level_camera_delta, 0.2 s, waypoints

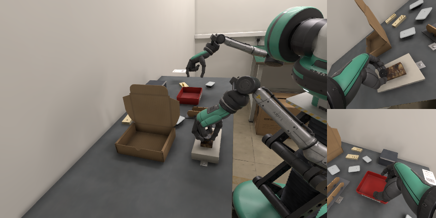R 143 328 934, -16 88 -44, -95 -1 33, 38, tips 15 10 124, 15 83 125, 6 44 75, -10 40 66, -21 39 60. L 116 399 491, 0 100 -1, 98 0 -18, 21, tips 14 -28 124, 25 -63 125, 7 -64 125, -10 -42 56, -22 -41 51. Base. Camera 463, -4 49 87, 100 9 0

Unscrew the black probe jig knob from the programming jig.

R500500500500500500501t500500500i500500500m500500500r500500499l500500500 L504498513500500500488t500501500i500499500m500499500r501500500l500500501 B500500500
